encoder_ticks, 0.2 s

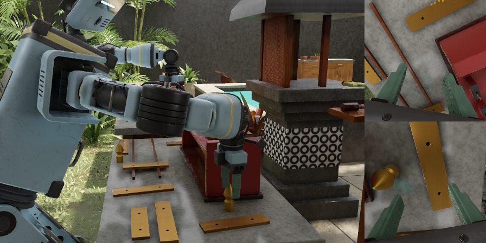R joints 107 80 -93 110 84 -78 46, 423 -440 103, 0 1 -100, -25 -97 -1, 66. L joints 130 38 -104 71 102 -88 -119, 618 296 240, 0 -1 -100, 50 -86 1, 53. Torso joints 403. Base. Camera -147 -1200 506, 47 86 -22, 88 -48 -1
3264,2954,987,3305,3005,1160,2572,66,3532,2477,863,2851,3209,1050,700,53,403,0,0,2048

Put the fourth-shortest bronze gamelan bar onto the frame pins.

3224,2969,972,3291,2985,1212,2543,66,3531,2477,863,2850,3209,1050,699,53,403,0,0,2048
